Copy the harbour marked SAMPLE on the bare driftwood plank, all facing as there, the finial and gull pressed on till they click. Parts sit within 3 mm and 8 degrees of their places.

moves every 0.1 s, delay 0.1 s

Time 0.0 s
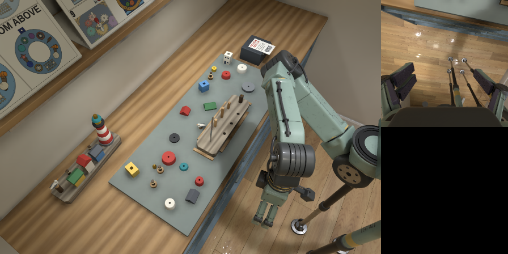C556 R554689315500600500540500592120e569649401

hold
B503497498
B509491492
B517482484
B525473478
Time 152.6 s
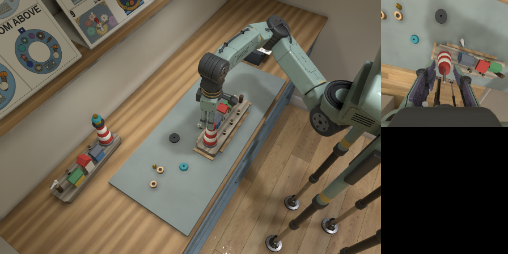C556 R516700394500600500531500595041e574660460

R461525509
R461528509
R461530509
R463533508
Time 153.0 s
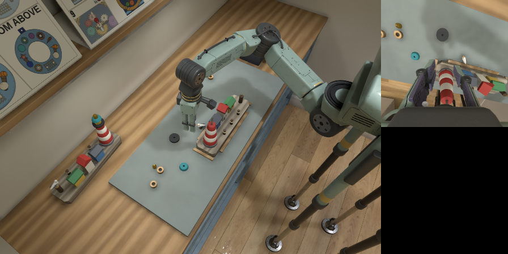C556 R500710398501600500531500595043e566665456

R467536507e485518492
R476537505e490516495
R485535504e494516498
R492528502e497513500
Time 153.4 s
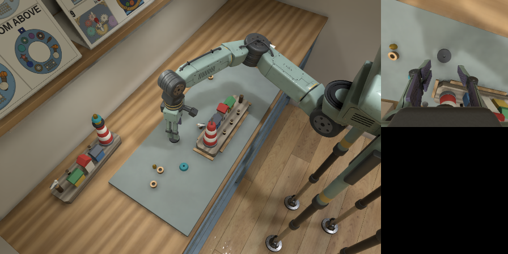C556 R486725401501600500531500595060e559673452

R497517500
R500508500
hold
hold
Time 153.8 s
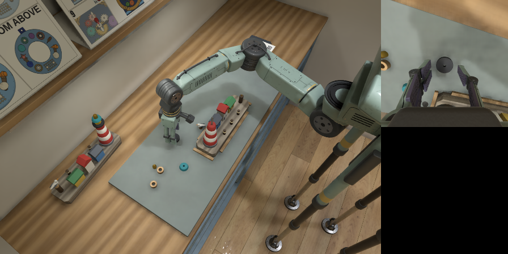C556 R484734401500600500531500595060e558677452

hold
R500505500
R500510500
R500513500
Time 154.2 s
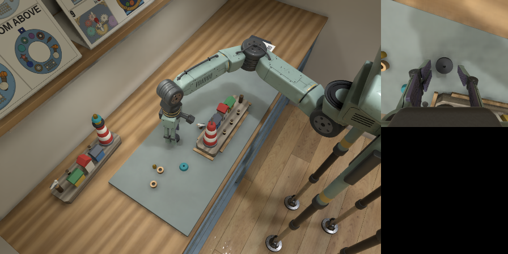C556 R484735401500600500531500595060e558677453

R500511500
R500507500
hold
hold
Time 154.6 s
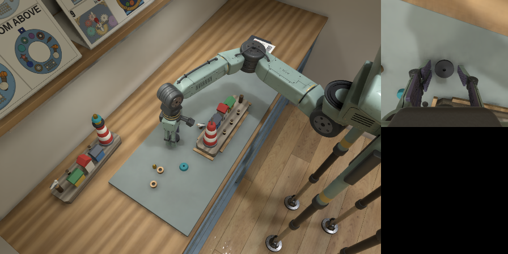C556 R484739401500600500531500595060e558680453

R500500500500500500471
hold
hold
hold
hold
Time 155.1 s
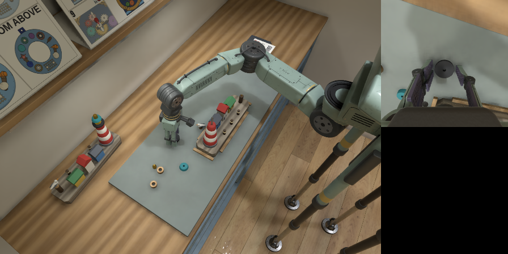C556 R484739401500600500531500595048e558680453

hold
hold
hold
hold
